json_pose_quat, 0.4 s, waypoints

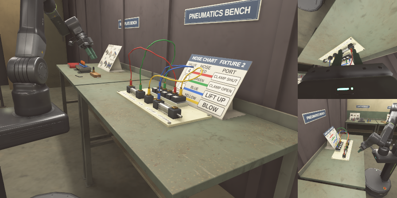R 464 228 230, 35 -39 -85, 75 66 0, 32. Base. Camera -108 -986 356, 62 73 -29, 77 -64 3
{"arm": {"position": [0.464, 0.228, 0.230], "rotation": [0.248, 0.397, 0.877, -0.111], "gripper": 0.032}, "base": [0.000, 0.000, 0.000]}

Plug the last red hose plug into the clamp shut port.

{"done": true}
